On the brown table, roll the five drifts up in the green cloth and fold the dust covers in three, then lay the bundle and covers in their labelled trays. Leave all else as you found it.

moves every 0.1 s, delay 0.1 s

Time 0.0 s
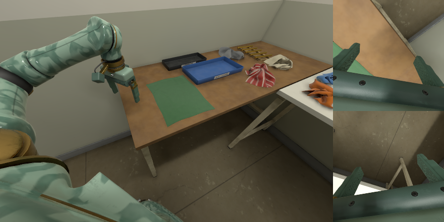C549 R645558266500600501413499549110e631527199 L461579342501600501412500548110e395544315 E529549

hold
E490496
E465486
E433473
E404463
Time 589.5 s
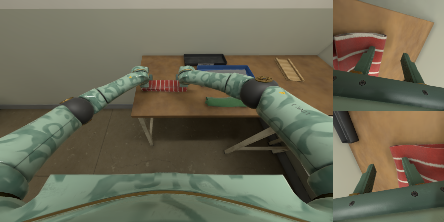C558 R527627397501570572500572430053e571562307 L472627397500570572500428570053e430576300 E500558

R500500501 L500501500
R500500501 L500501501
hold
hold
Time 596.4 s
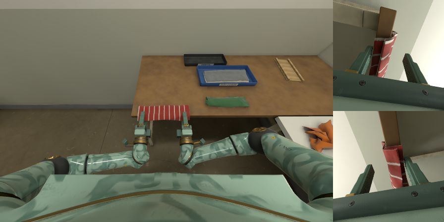C558 R527634330500500600500600500062e586593280 L472634330500500600500400500062e409602258 E500558

R500495496 L500495496
R500495496 L500494496500500501500
R500494496 L500494496
R500493496 L500494496500500500500
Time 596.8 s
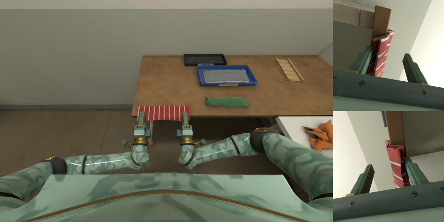C558 R527632329500500600500600500062e588593280 L472632329500500600501400500062e408601257 E500558

R500493497 L500493497
R500493498499501500500 L500493498499500500500
R500494499 L500494499
R500496500499500500500 L500496500499500500500
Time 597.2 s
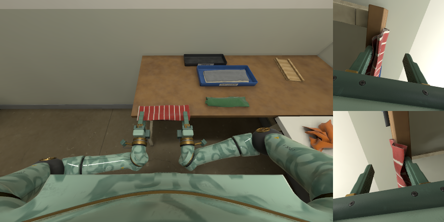C558 R527629327500501600500600499062e589593280 L472629327500501600501400501062e406601257 E500558

L501497500
hold
R500499499
hold
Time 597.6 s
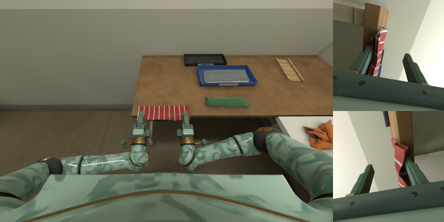C558 R527628327500502600500600498062e589592280 L472628327500502600501400502062e406601257 E500558

hold
R500503500500500499488 L499503500500500499487
R500505500500500499476 L499506500500500499475
R500506500 L499506500
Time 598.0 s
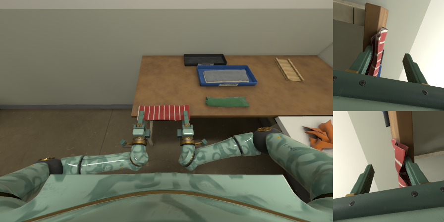C558 R527629327500502600500600498051e589593280 L472629327500502600500400502060e406601257 E500558

R500506500500500500487e497500502 L500506500500500500488
R500506500 L500507500
R500506500500500500489 L500507500500500500489
R500507500 L500506501
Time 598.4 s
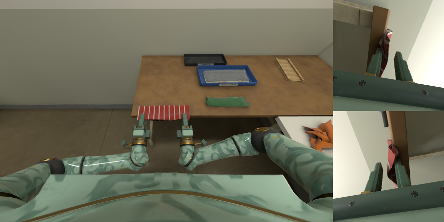C558 R527631328500502600501600498025e588593280 L472632328500502600500400502025e407601256 E500558

R500506501500500501494 L500505502500500500494
R500505501 L500505502
R500504501 L500504502
hold
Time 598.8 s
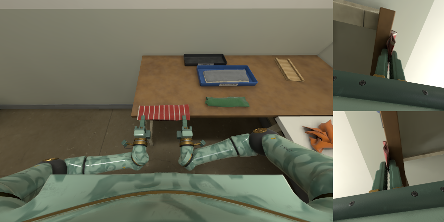C558 R527634328500502600500600498006e587594279 L472634328500502600500400502006e408602257 E500558

L500500500
R500500500500500499495 L500500499500500500495
hold
hold
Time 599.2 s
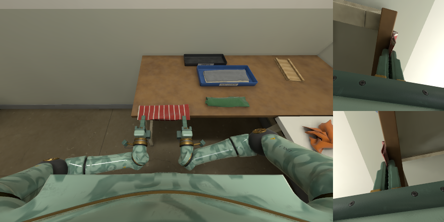C558 R527635328501502600500600498003e587594279 L472635329500501600500400501003e409602257 E500558

R500498500 L500499500
R500496500 L500497500e498498504
R500494500 L500495500
R500493500 L500493500
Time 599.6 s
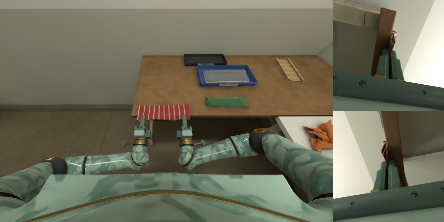C558 R527634328500502600501600498003e587594280 L472634329500502600500400502003e408602257 E500558

R500492499 L500491500
R500492499 L500491500
R500494500 L500494500
hold
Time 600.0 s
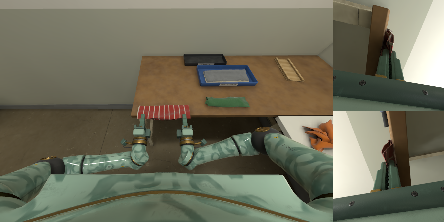C558 R527631328500502600501600498003e588593280 L472631329500502600500400502003e407601258 E500558

hold
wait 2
R500498500499500500500 L500498500499500500500
R500496501497500500500 L500496501497500500500
R500492503494500501500 L500492503494500500500
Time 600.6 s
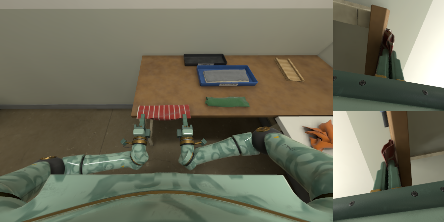C558 R527630328500502600501600498003e589593280 L472630329500502600500400502003e407601258 E500558

R500489505492500501500e507487510 L500488504492500500500
R501486507490500500500 L500486506490500500500
R501484507488500500500 L500484507488500500500
R500483507488500500500 L500483506488500500500
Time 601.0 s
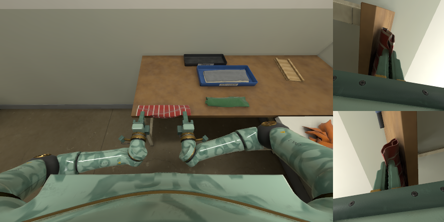C558 R527626330500514599500599486003e592588284 L472626331500514599500401514003e404598259 E500558

R500482507488501500500 L500483506488500500500
R501482507489501500500 L500482507489500500500
R500481508489500500500e507483511 L500480507489500500500e498493512
R500479509490500500500e506482511 L500479508490500500500
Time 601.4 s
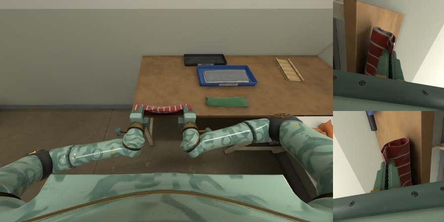C558 R527618333500532595500595468003e596581287 L472618334500532595500405532003e402596262 E500558

R500478509490500500500e506483509 L500478509490500501500
R501478509490500500500e506483509 L501478509490500500500
R503478510490501500500e506482509 L502478509490500500500
R506478512491501500500 L506478512491500500500
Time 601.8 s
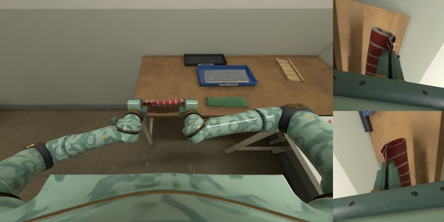C558 R527608337500546589500589454003e599573292 L472608337500546589500411546003e403593268 E500558

R510480515491500500500 L510480514491500500500
R517483519493500500500 L516483518493500500500
R523486522495500500500 L522486522496500500500
R526489524497500501500 L526489523497499500500
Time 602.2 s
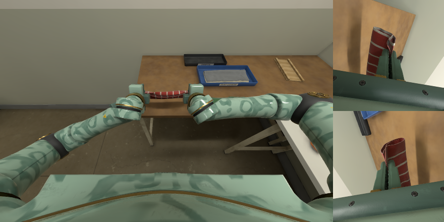C558 R532599344500557582500582443003e604564294 L477600344501557582500418557003e411593277 E500558

R527491524497500501500 L527491523497499500500
R528491523497500500500 L527492523497500500500
R528492522497500500500 L527492523497501500500
R525493520497500500500 L524492520497500500500
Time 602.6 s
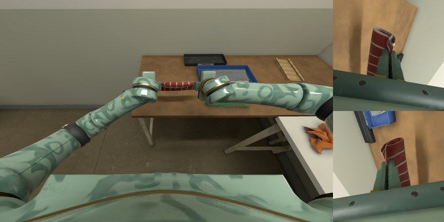C558 R544595355499561579500579439003e613555291 L488595355500561579500421561003e426591286 E500558

R520493517497500500500 L520493516e520488515
R514496511 L514495511499500499500
R508497506 L507497507
R504498502 L503499503
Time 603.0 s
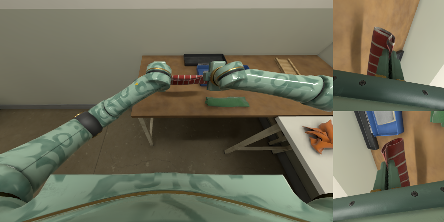C558 R553593362499564577500577436003e617551288 L497593362500564577500423564003e436586293 E500558

R501499500
hold
hold
hold
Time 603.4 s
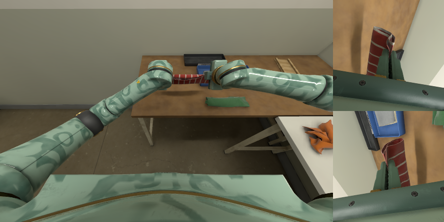C558 R554592363499564577500577436003e618550288 L498593363500564577500423564003e437586293 E500558

hold
R500500499499500500500
B501499500
B503496500
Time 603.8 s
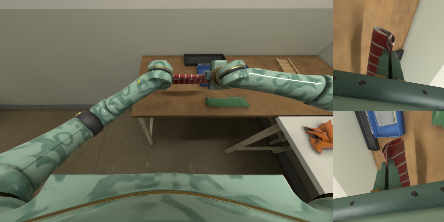C558 R554592363499564577500577436003e618550288 L498593363500564577500423564003e437586293 E500558

B505491500
B508487500
B512483500
B514478500
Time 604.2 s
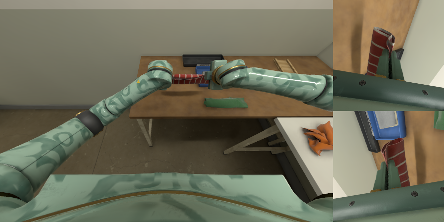C558 R554592363499564576500576436003e618550288 L498593363500564577500423564003e437586293 E500558

B516475500
B519471500
B521468500
B522466500
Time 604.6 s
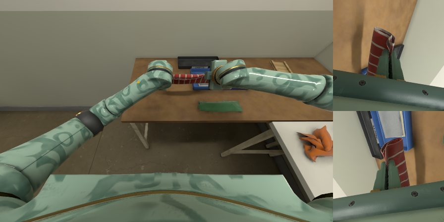C558 R554592363499564577500577436003e618550288 L498592363500564577500423564003e437586294 E500558

B523464500
B525462500
B526461500
B526461500
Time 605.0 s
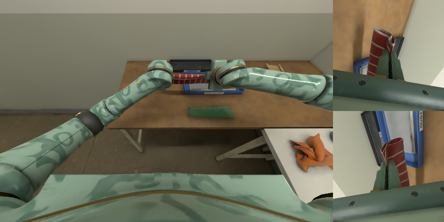C558 R554592363499564576500576436003e618550288 L498592363500564577500423564003e437586293 E500558

B525460500
B525461500
B525462500
B524463500
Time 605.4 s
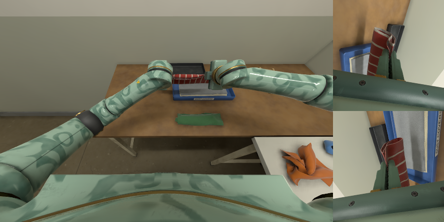C558 R554592363499564576500576436003e618550288 L498593363500564577500423564003e437586293 E500558

B523465500
B521468500
B519471500
B517474500
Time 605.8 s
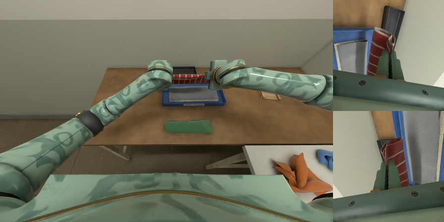C558 R554592363499565576500576435003e617550287 L498593363500564577500423564003e436586293 E500558

B514477500
B512481500
B510486500
B506491500
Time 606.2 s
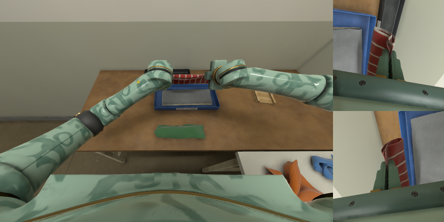C558 R554592363499565576500576435003e617550288 L498593363500564577500423564003e436586293 E500558

B503495500
hold
hold
hold
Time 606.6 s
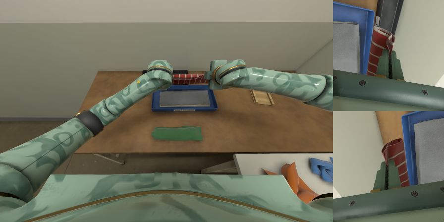C558 R554592363499564576500576436003e618550288 L498593363500564577500423564003e437586293 E500558

hold
hold
hold
hold
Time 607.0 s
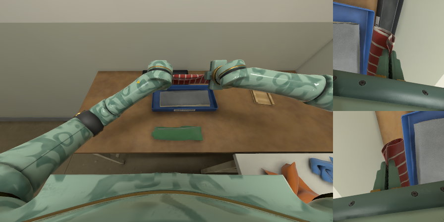C558 R554592363499564576500576436003e618550288 L498593363500564577500423564003e437586293 E500558

hold
hold
R501502501 L501502501
R503505503 L503505503
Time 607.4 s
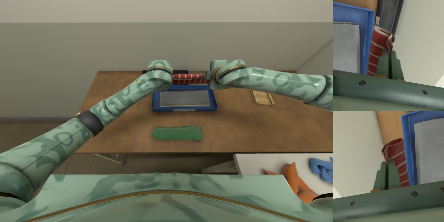C558 R554592363499564576500576436003e618550288 L498593363500564577500423564003e437586293 E500558

R505511507 L505511507
R508516511 L507516509
R508519512 L508519510
R507521510501500499500 L507521510
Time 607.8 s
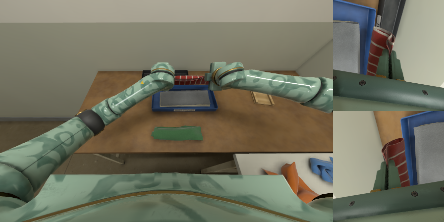C558 R556597366499565576500576435003e617552287 L500597366500564577500423564003e438585294 E500558

R504520506502500499500 L504520506501500500500
R501518503502500500500 L501518502502500500500
R500516499502500500500 L500516499502500500500
R500514496 L500515496
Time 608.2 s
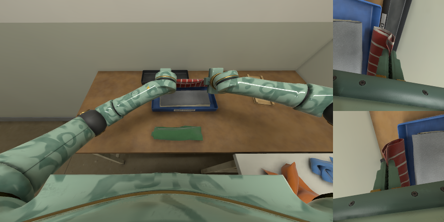C558 R558606370500563578500578437003e616557287 L502606369500563578500422563003e439586293 E500558

R500510493 L500512493
R500508491 L500508491
R500507489499500500500 L500506489499500500500
R500507488498500500500 L499506488498500500500
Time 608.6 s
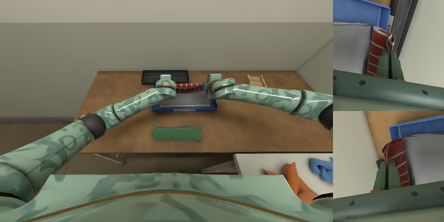C558 R558611367500562578500578438003e616560286 L503612367500562578500422562003e438588291 E500558

R500506488497500500500 L499506488497500500500
R500506488497500500500 L500507488497500500500
R500507488497500500500 L500507489497500500500e498503497
R500507488497500500500 L500507489497500500500e498502497
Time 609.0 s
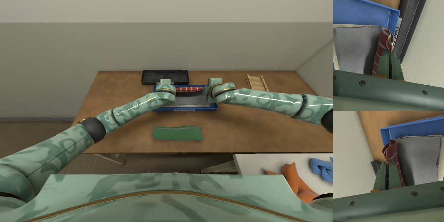C558 R558615362500565576500576435003e617561284 L503615362500565576500424565003e437591289 E500558

R500507489497500500500 L500507488497500500500e499504496
R500508489497500500500 L500508488497500500500
R500508489497500500500 L500508489497500500500
R500507490497500500500e501499499 L500507490497500500500
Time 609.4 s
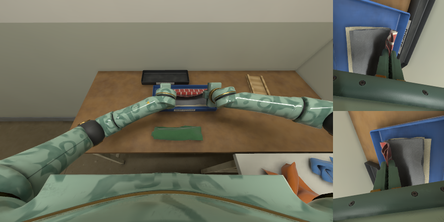C558 R558618357500568573500573432003e618561282 L502619357500568573500427568003e436592287 E500558

R500508491e500499500 L500508491
R500508493498500500500 L500509493498500500500
R500508494 L500508494
R500509495498500500500 L500508495499500500500
